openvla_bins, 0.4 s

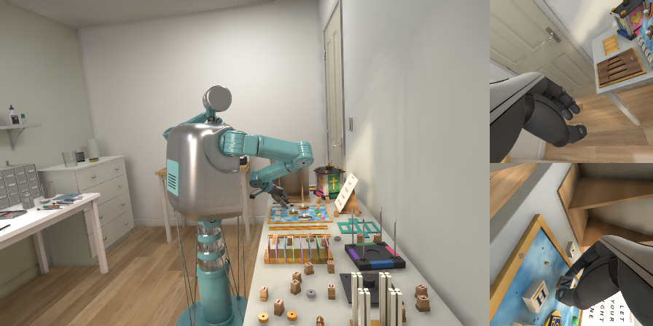R 220 220 1480, 61 77 -20, 50 -19 84, 10, tips 15 28 125, 15 63 126, 7 44 71. L -100 -133 1869, 8 98 17, -93 13 -33, 20, tips 15 -29 124, 21 -64 125, 4 -64 125. Base. Camera 507, -8 -98 -17

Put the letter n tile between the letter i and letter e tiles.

129 125 127 149 119 165 0 128 128 128 128 128 128 128 128 127 128 128 128 128 128 128 53 128 128 128 128 128 128 128 128 128 128 128 128
